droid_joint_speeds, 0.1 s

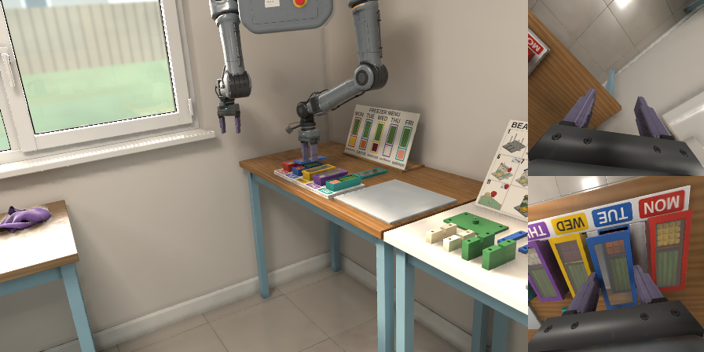R joints -11 10 -50 86 -5 -76 105, 184 -17 880, -9 -2 -100, 76 65 -8, 58. L joints -19 -9 25 111 -8 -90 -29, 285 361 994, 0 0 -100, 18 98 0, 66. Torso joints 720. Base. Camera -1653 -278 1400, 92 24 -30, 22 -97 -9

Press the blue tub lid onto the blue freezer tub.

[0.04, -0.04, -0.02, -0.05, -0.04, 0.00, 0.06, 0.47, 0.00, 0.00, 0.01, 0.01, 0.00, 0.00, -0.01, 0.29, -0.001, 0.000, 0.000, 0.00]
